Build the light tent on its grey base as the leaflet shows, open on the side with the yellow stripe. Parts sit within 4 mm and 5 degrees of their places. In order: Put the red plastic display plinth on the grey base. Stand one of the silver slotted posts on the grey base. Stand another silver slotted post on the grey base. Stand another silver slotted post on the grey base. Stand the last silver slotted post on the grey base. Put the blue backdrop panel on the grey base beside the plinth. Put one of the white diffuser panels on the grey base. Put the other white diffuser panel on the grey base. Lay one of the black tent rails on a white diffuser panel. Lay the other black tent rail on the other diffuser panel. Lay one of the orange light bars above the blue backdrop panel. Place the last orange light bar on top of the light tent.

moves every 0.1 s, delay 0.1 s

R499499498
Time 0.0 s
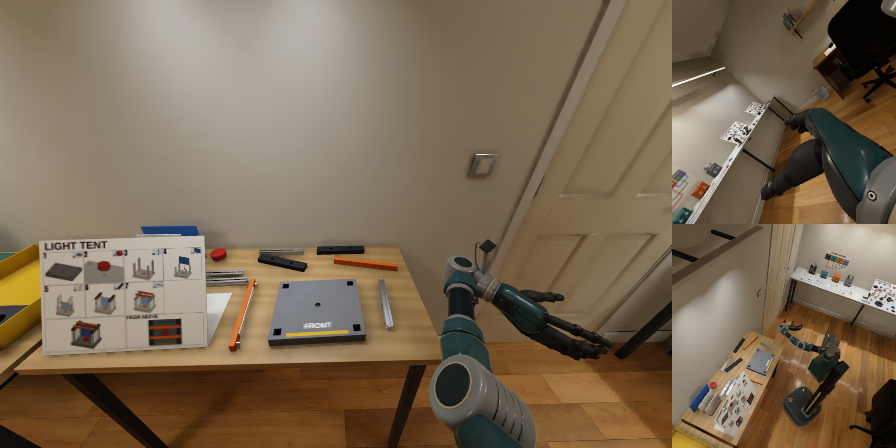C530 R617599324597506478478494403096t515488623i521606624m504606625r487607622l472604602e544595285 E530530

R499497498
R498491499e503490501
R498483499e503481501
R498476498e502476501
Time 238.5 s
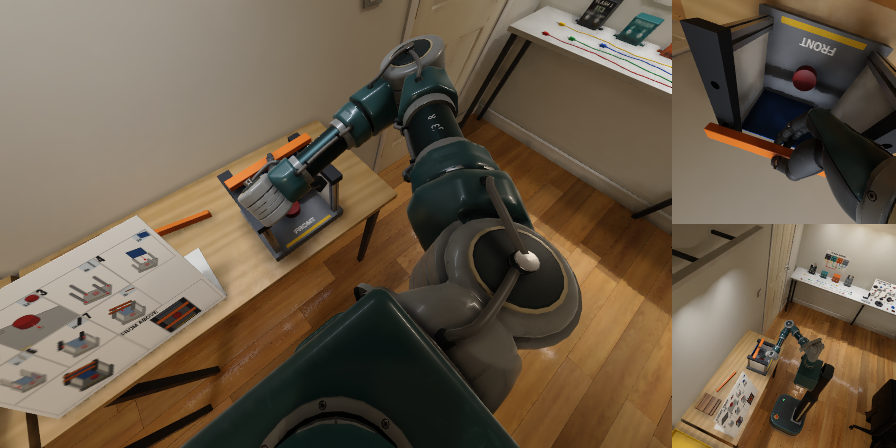C563 R454611352472503596497600496013t516529625i524557626m506558625r490543556l478542551e529556344 E463562

hold
hold
R500500499
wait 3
R499498498500501500500
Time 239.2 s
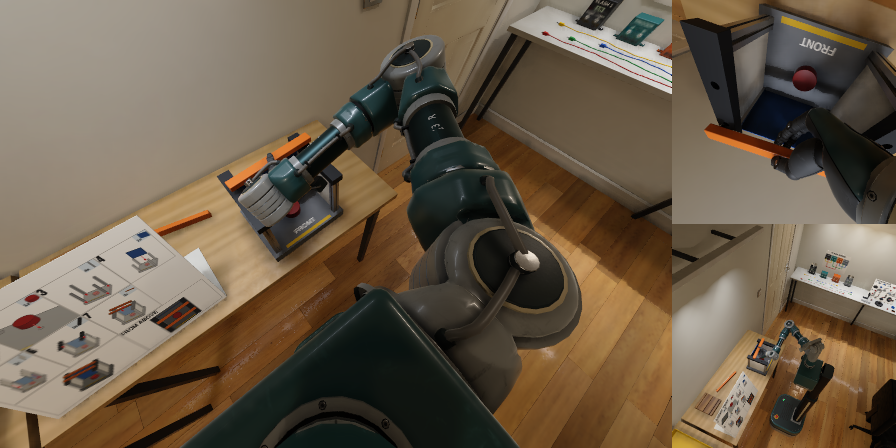C563 R454611352472503596497600496013t516529625i524556626m507557624r490543556l478542551e529556344 E463562

R497497498500503500500
R496496497500504500500
R497496497499503500500
R498499498
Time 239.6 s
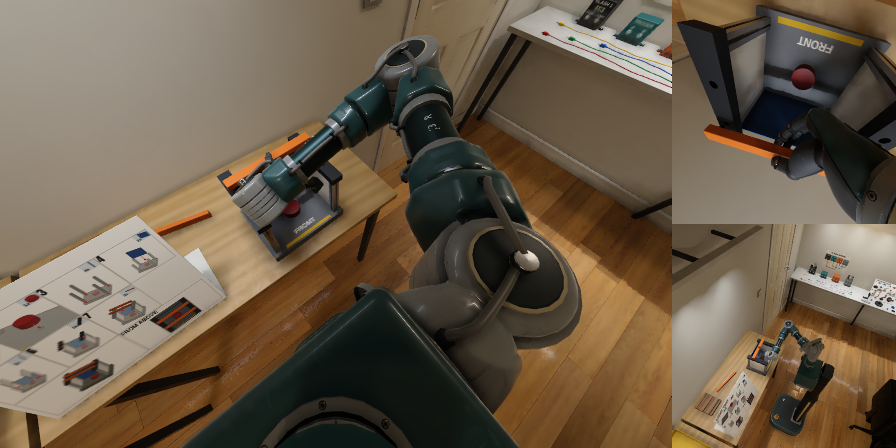C563 R453610351476503597497600496013t516529625i524556626m507557624r490543556l478542551e527556344 E463562

R499503499500501500500
R500506499
R500507498
R500508498
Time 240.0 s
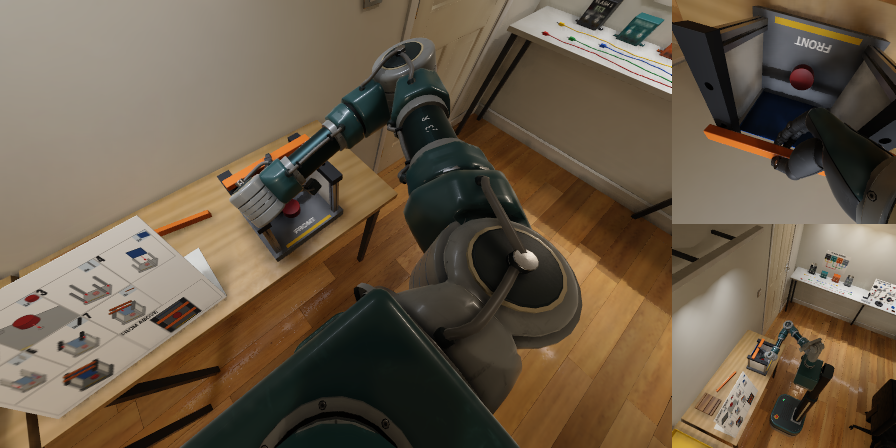C563 R453611351477504597497600495013t516529625i524556626m507557624r490543556l478542551e525557344 E463562

R500507498
hold
Rt501520494i498491496m499492496
R500501499
hold
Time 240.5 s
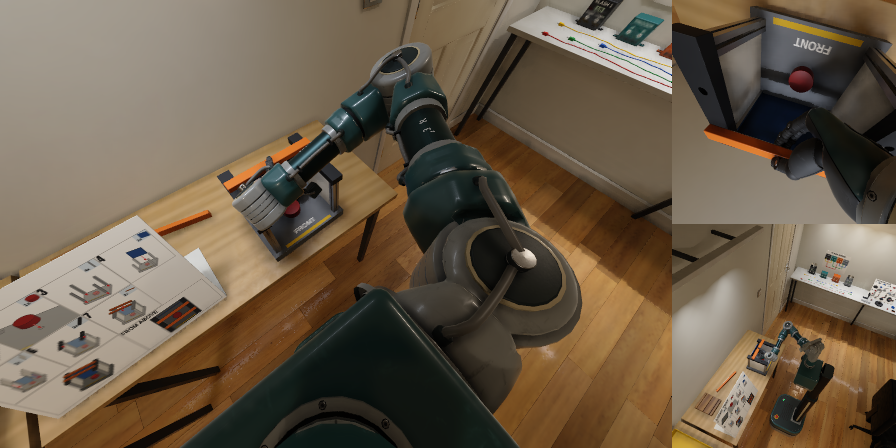C563 R453614351477503597497600496013t516528625i523556625m506556624r490543556l478542551e525558344 E463562

hold
Rt501515496i499493498m500495498
R500500499t500505499i500498499m500498499
Rt500499500i500501500m500501500
Rt500499500
Rt500499500i500502500m500502500
Rt500499500i500503500m500503500
Rt500496499i500508500m500506500r500499501l500499501
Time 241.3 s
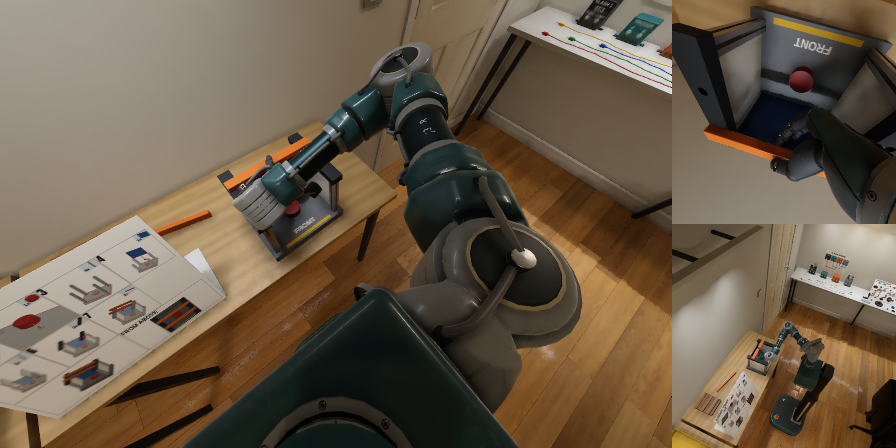C563 R453614351477504597497600495018t515525626i523557625m506558624r490543556l478542551e525558344 E463562

Rt500492499i500513500m500512501r500500503l500500503
Rt500492499i500514500m500513501r500499504l500499504
Rt500497500m500510501r500497504l501497504
Rr500498505l501498505
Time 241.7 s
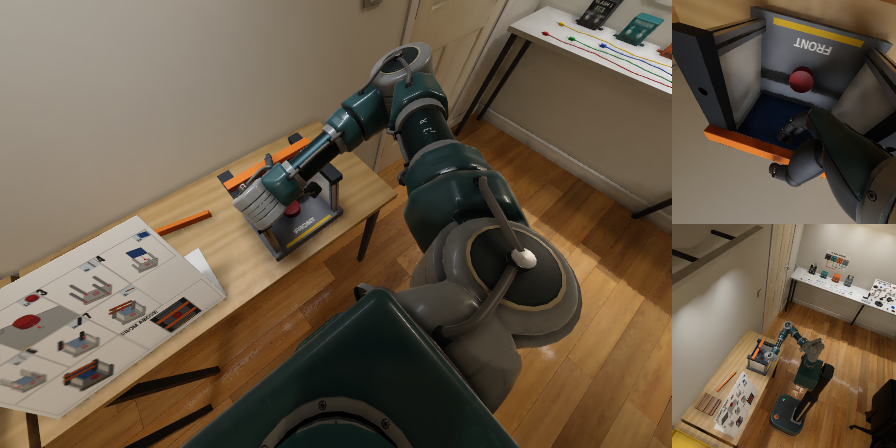C563 R453614351477504597497600495039t515518625i523572625m506571625r490542559l478541554e525558344 E463562

Rr500499505
hold
Rr500500502l500500502
hold
Rr500500501
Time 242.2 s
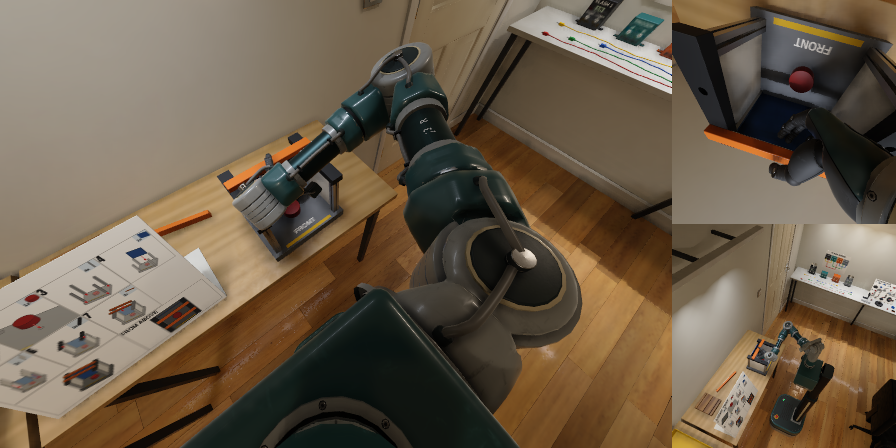C563 R453614351477504597497600495041t515519625i523574625m506574625r490540565l479539559e525558344 E463562

R506499495
R514499491
R523497487
R529493485
